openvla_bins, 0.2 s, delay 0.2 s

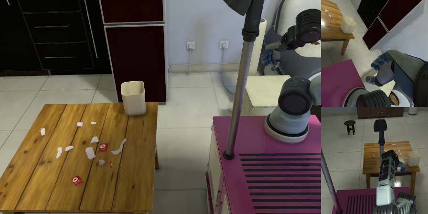R 421 -160 1023, 5 79 62, -44 -54 72, 28, tips 13 19 104, 18 60 106, 3 60 105, -10 60 102, -23 62 92. Camera 1517, -4 -79 -62

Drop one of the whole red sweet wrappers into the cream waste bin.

101 118 153 129 122 123 89 128 128 128 128 128 128 128 128 128 128 128 128 128 128 128
